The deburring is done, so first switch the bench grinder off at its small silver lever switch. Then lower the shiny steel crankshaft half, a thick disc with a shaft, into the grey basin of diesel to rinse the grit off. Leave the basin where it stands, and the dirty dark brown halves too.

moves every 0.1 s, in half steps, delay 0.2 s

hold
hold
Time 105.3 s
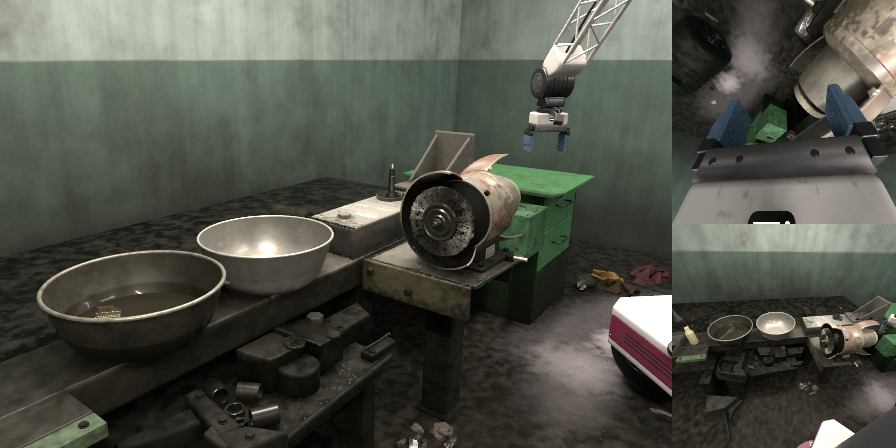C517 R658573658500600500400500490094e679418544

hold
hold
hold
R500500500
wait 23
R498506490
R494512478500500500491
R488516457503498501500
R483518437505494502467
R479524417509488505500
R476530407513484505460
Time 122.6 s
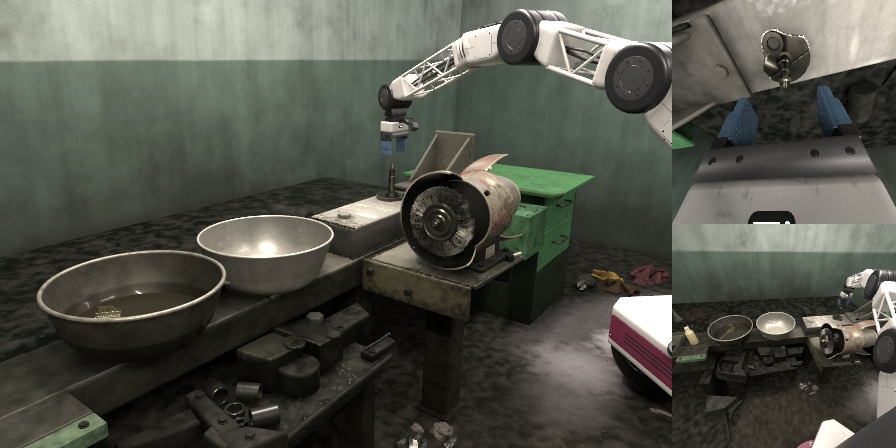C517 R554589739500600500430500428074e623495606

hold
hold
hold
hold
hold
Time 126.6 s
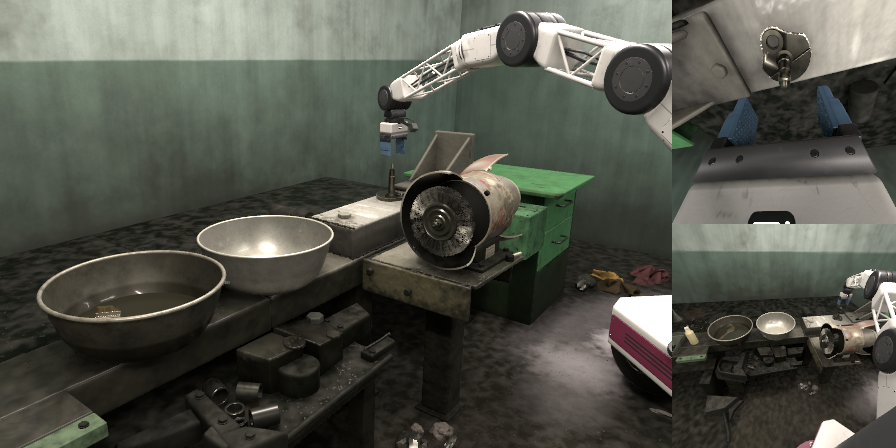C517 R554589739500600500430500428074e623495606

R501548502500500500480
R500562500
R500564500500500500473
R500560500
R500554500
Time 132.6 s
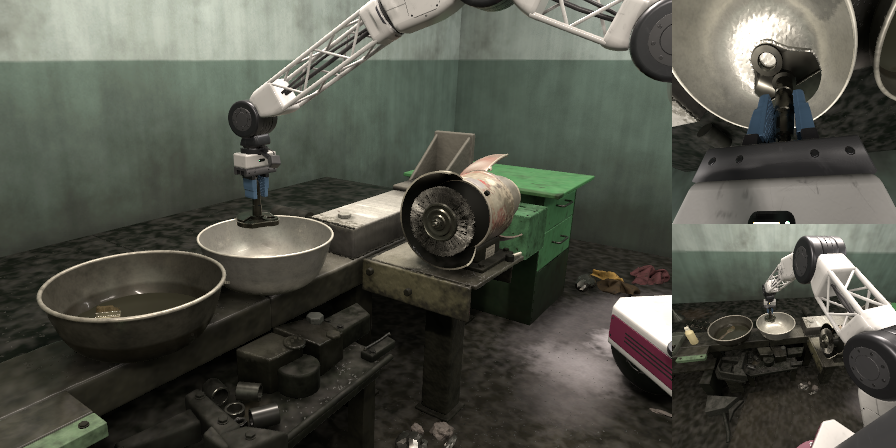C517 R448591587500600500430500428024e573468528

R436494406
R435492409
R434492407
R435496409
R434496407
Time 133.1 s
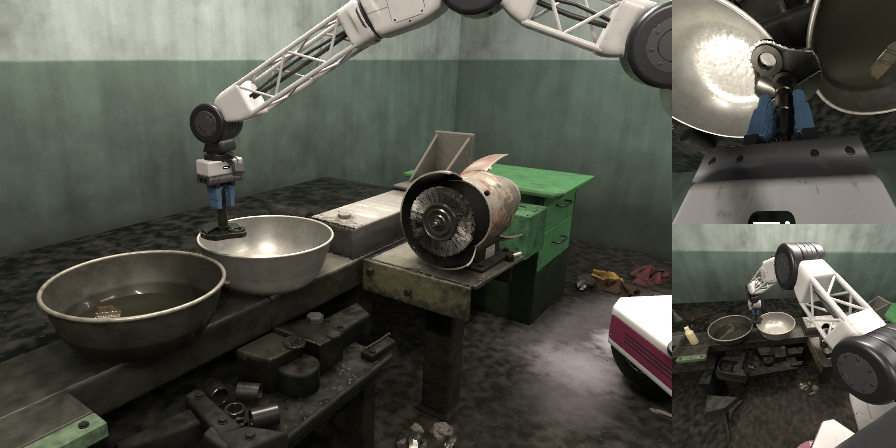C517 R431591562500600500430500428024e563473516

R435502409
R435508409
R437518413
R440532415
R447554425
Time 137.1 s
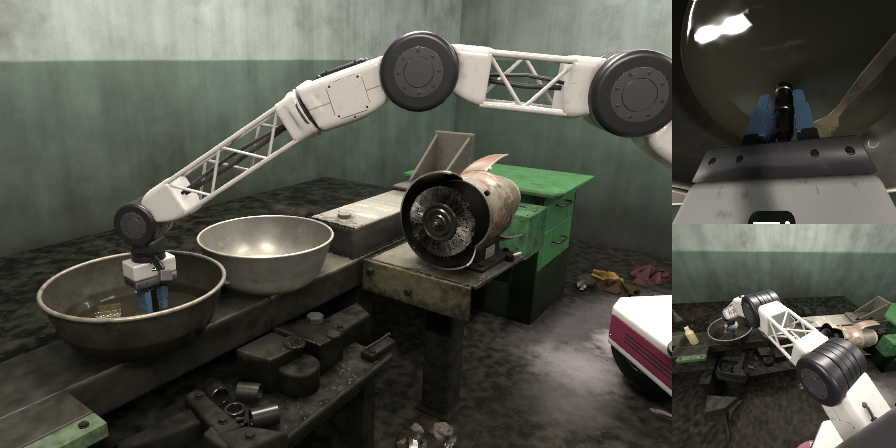C517 R403636523500600500430500428024e538511499

hold
hold
hold
R500500500
R500492500
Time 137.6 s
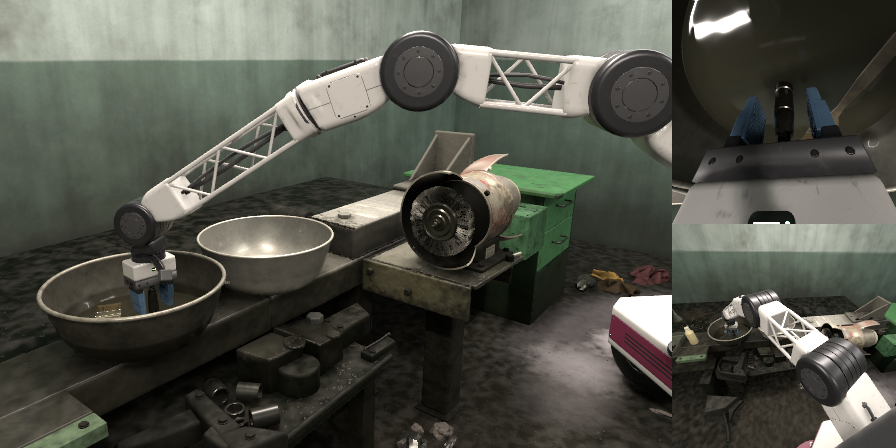C517 R403636523500600500430500428052e538511498

R500480500500500500526
R500462500
R500446500500500500540
R500426500500500500540
R500412500500500500540
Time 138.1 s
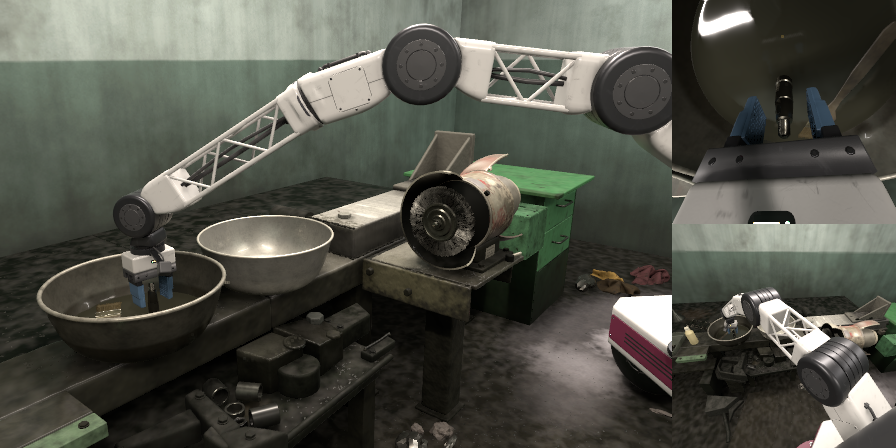C517 R403628523500600500430500428052e540507498

R498406501500500500531
R500410500
R500418500
R500434500
R500456500
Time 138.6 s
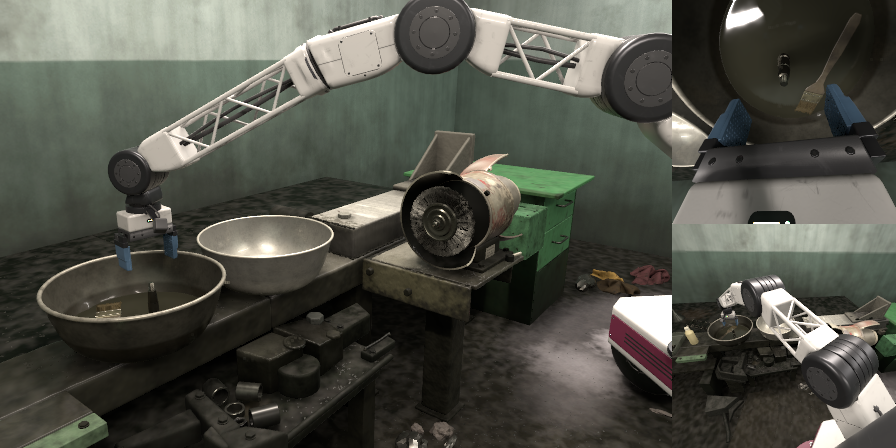C517 R403605523500600500430500428094e545494497

R500474500
R500490500
hold
hold
hold
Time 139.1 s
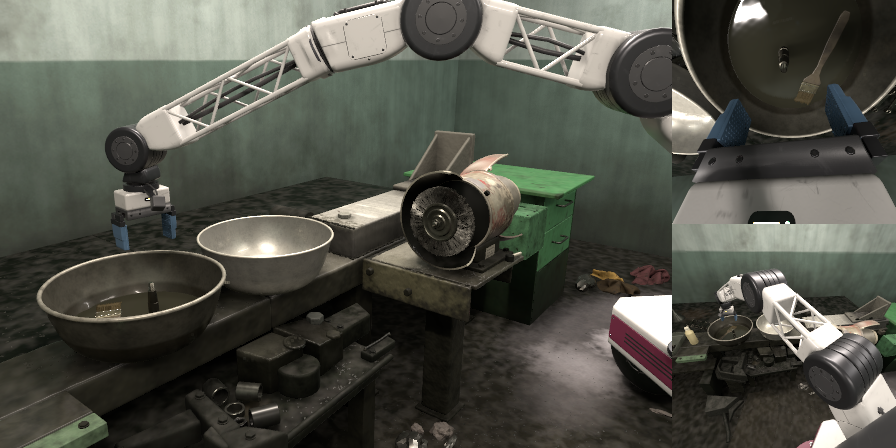C517 R403598523500600500430500428094e546491497

hold
hold
hold
hold
hold
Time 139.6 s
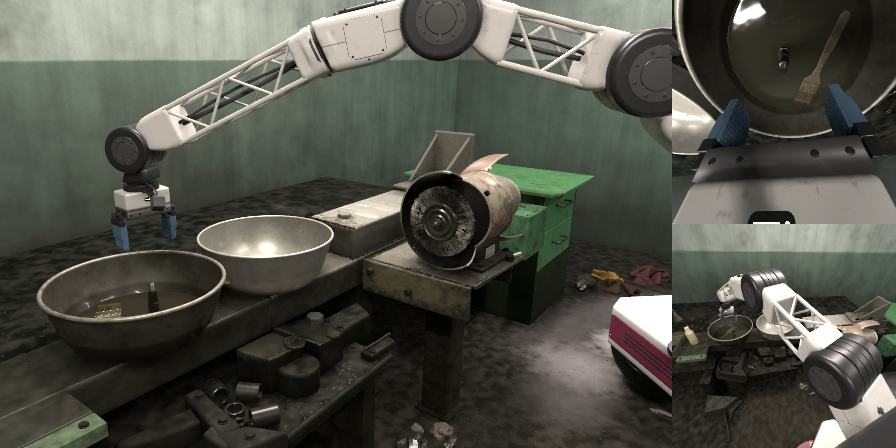C517 R403598523500600500430500428094e546491497

hold
hold
hold
hold
hold
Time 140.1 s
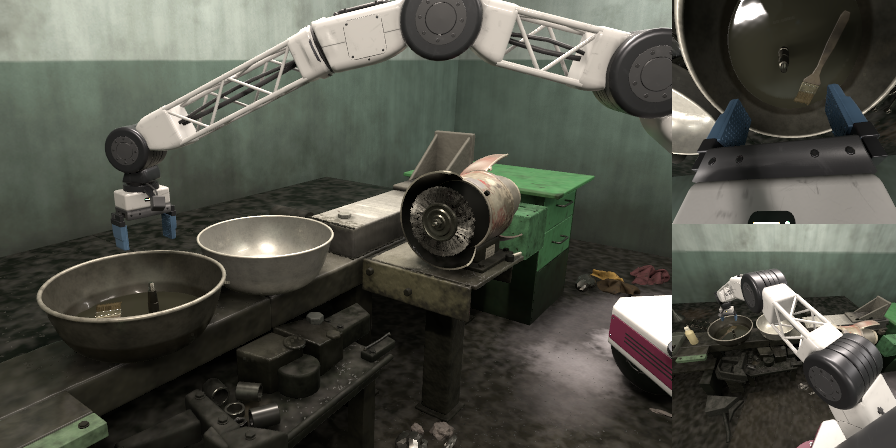C517 R403598523500600500430500428094e546491497

hold
hold
hold
hold
hold
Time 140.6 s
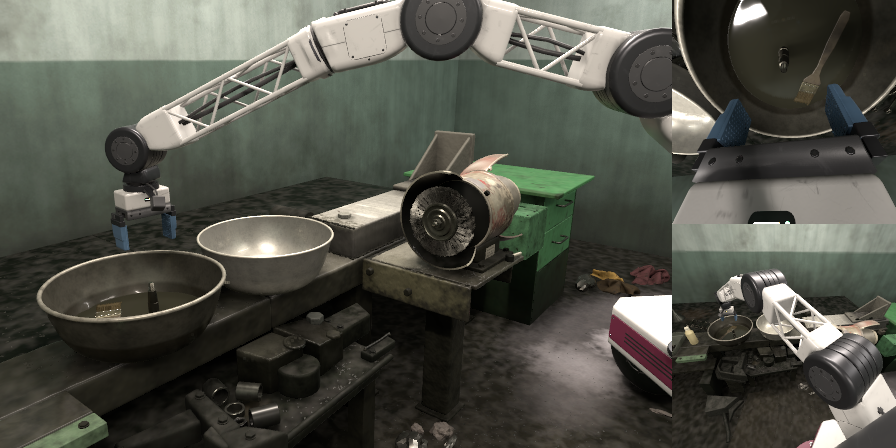C517 R403598523500600500430500428094e546491497

hold
hold
hold
hold
hold
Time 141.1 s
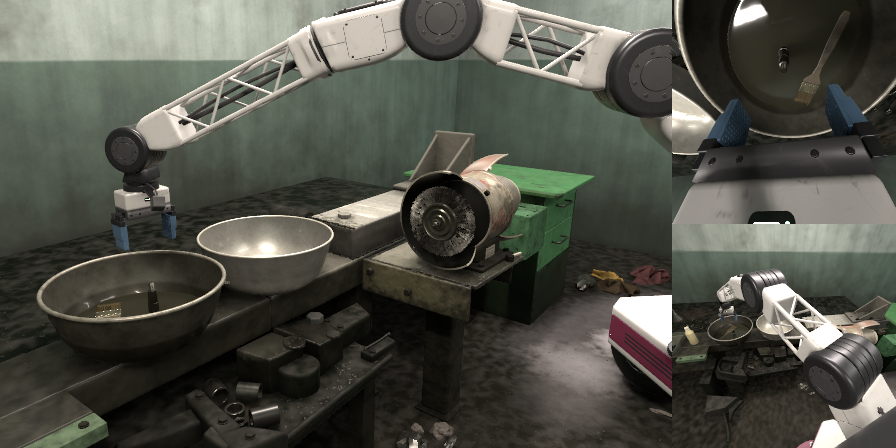C517 R403598523500600500430500428094e546491497

hold
hold
hold
hold
hold
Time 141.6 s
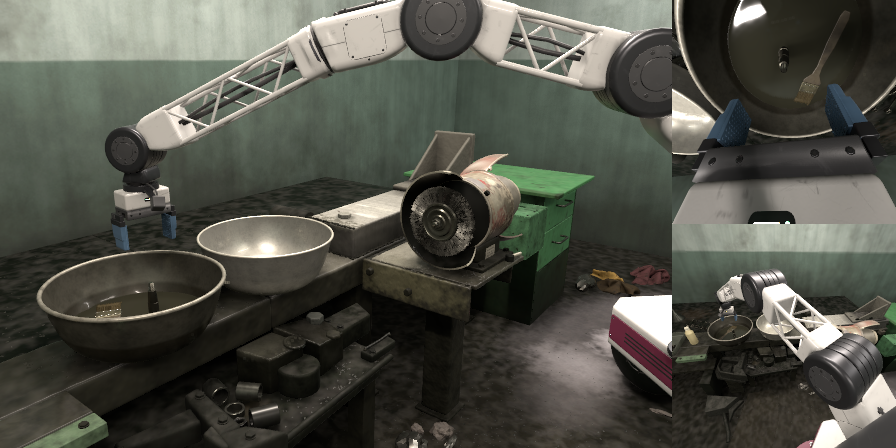C517 R403598523500600500430500428094e546491497

done
